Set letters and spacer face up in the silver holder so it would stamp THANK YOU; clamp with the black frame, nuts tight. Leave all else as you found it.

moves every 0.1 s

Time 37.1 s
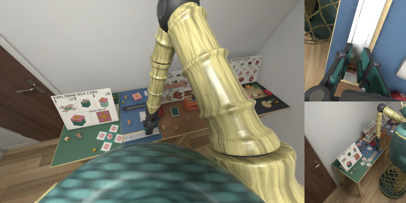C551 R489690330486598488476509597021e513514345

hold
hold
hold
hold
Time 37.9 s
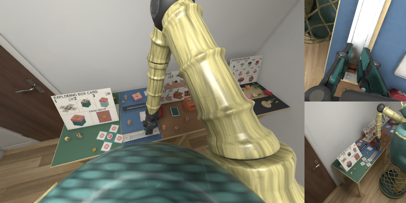C551 R489689330486598489476508597021e512513344

R497495499493500499500
R498497501493500499500
R498498501495500499500e534509513
hold
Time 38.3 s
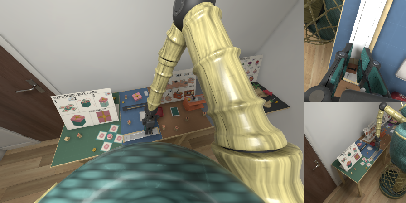C551 R488687329488597479476517595021e528516350

hold
hold
hold
R501495501
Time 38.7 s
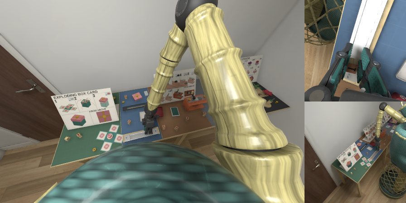C551 R488687329488597479476517595021e529516350

R500489500
R499482499
R499477499
R500476500
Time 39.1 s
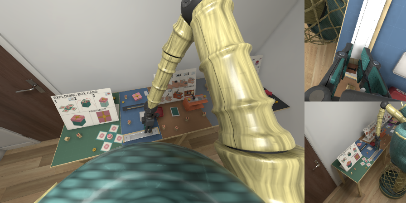C551 R488680330488597480476517595021e533510348

R500478500
R500483499
R500489500
hold
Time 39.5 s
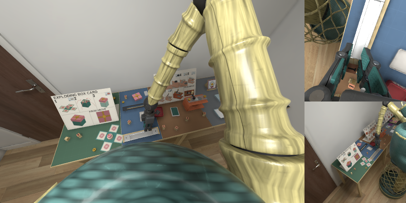C551 R488672330488597479476517595021e538504345

R500499500
hold
hold
R499500503502491502500
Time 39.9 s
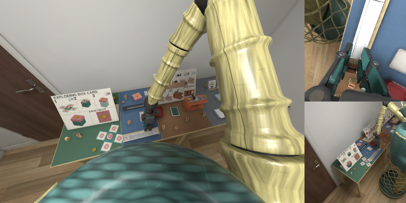C551 R488672329488597479476517595021e539504345

R498501506505482504500
R497501508507473507500
R496501509509466508500
R495500509511461509500
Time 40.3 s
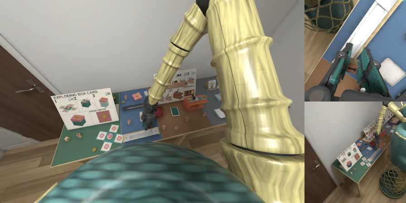C551 R487673333486598484440505580021e540505346

R494500509512457509500
R492500509512456509500
R491499508512456509500
R492498506512456508500
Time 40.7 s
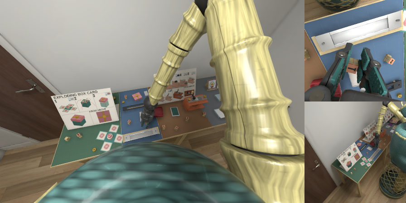C551 R483673337481598491404484524021e539504345

R492498504512456508500e495497498
R491498503512456508500e499500500
R491498502512456508500e501500500
R491497501512456507500e504501501
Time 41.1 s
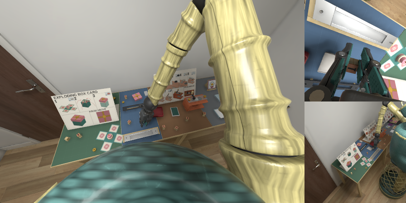C551 R480672338474596494414474456021e537503345

R492497500512456507500e506502502
R492497498512456507500e505502502
R493498497512456507500e504502501
R494498496513456507500e503501501
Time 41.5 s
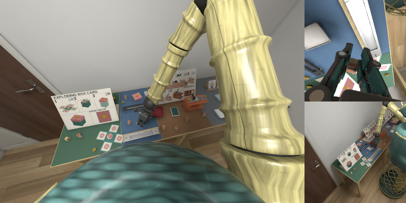C551 R476671337469595493464481409021e539504345

R495498495513455507500e501500500
R495497493514451507500
R497498493513454507500
R498498493512456507500
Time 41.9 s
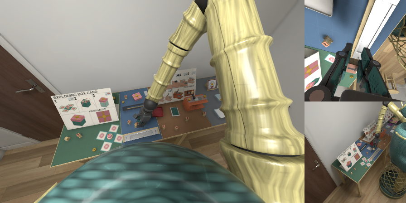C551 R475670335465593489532500405021e540504345

R499499493512456507500
R501499492512456506500
R502500492513456506500e496499499
R503502493512455507500e497501501
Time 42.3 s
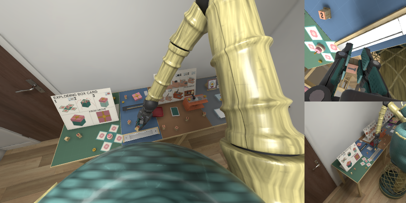C551 R475669332466592483583521448021e540504345

R504505493512455507500e498505503
R506509494512455506500e498507504
R507511494512456506500e496509505
R508512495512456506500e495509505
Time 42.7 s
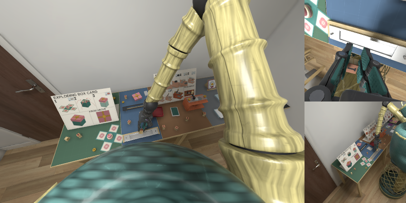C551 R477673329470593478593534516021e539508347

R509513496511456506500e493509504
R510515498511455506500
R510515499511455506500
R511514501511455505500
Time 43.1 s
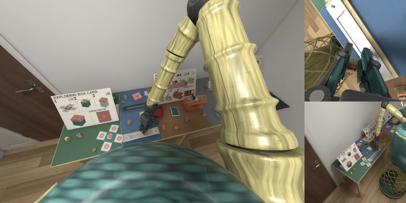C551 R481679328477594475556533576021e537512349

R511512502510456505500
R510510503509458504500
R510508503509461504500
R508505503507469503500
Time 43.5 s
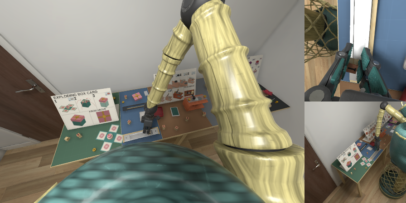C551 R486684329486596477496522597021e532514350

R505502503505478502500
R503501502503488501500
hold
hold
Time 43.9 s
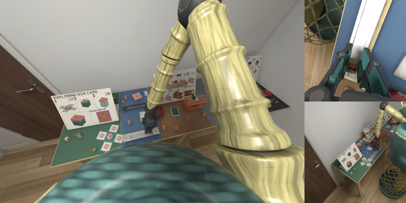C551 R488685330488597479475517595021e530514349

hold
Re505501502
Re511504504
Re515505505
